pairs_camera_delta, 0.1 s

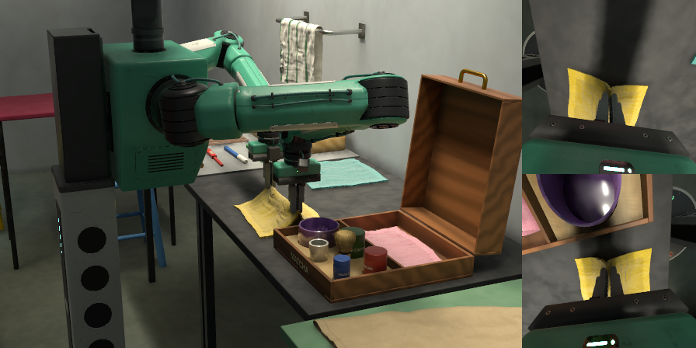R 89 86 1927, 0 95 33, -96 10 -28, 6. L 25 27 2119, 2 96 26, 95 -9 29, 4. Base. Camera 732, -1 -95 -30

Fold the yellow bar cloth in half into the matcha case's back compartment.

R: position x=+0 y=-33 z=-11 rotation rx=-0.1 ry=+0.0 rz=+0.0 grip=+2 | L: position x=-1 y=-33 z=-11 rotation rx=+0.0 ry=-0.1 rz=+0.1 grip=-2 | base forward=+0 left=+0 turn_left=+0.0
